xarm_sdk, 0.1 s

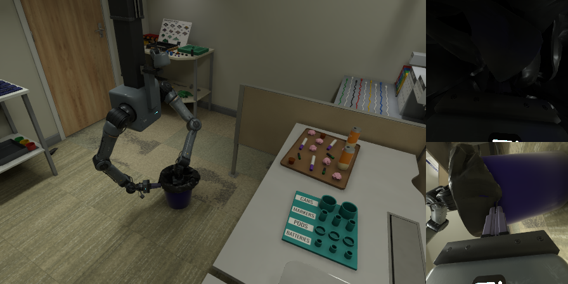R 142 -55 207, 77 63 -10, -8 -6 -100, 2. L 267 24 150, -2 -1 -100, 82 58 -2, 2. Base. Camera 1024 -1238 1581, -30 78 -56, 92 39 4
right.set_servo_cartesian([142.0, -55.5, 207.2, -95.6, 0.0, -51.1])
right.set_gripper_position(14)
left.set_servo_cartesian([266.8, 23.6, 150.3, -178.9, 0.0, 125.2])
left.set_gripper_position(15)
base.move(0.0, 0.0, 0.0)

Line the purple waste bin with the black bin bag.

right.set_servo_cartesian([141.4, -55.9, 207.2, -95.6, 0.0, -51.1])
right.set_gripper_position(4)
left.set_servo_cartesian([267.8, 24.5, 126.5, -180.0, -0.2, 125.2])
left.set_gripper_position(0)
base.move(0.0, 0.1, 0.0)
